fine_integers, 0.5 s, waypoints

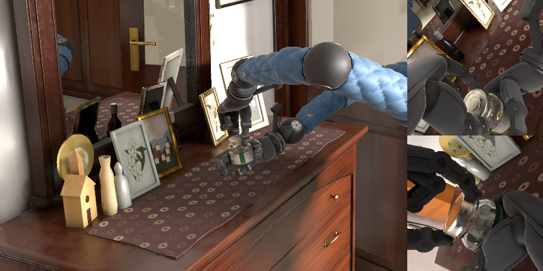R 521 314 104, -29 96 -3, 90 26 -35, 82, tips 17 0 124, 29 104 124, 6 94 124, -13 40 67. L 537 283 158, -3 -5 -100, -83 55 0, 23, tips 16 -23 123, 27 -79 124, 6 -45 63, -14 -43 56. Camera -296 1724 688, 52 -80 -30, -84 -53 -5
52139,31401,10413,-12049,-11274,-7116,8215,1695,-3,12364,2882,10371,12426,560,9352,12440,-1312,4039,6664,53703,28336,15845,14667,-27241,439,2284,1646,-2259,12265,2651,-7902,12355,560,-4485,6336,-1357,-4295,5647

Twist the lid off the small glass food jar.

52657,31139,10819,-10649,-12977,-9116,8116,1652,21,12344,2880,10200,12468,560,9348,12427,-1329,4045,6591,54093,28429,15777,7014,-30481,148,777,2550,-6938,9979,2141,-2113,9286,560,-4396,6328,-1348,-4304,5649
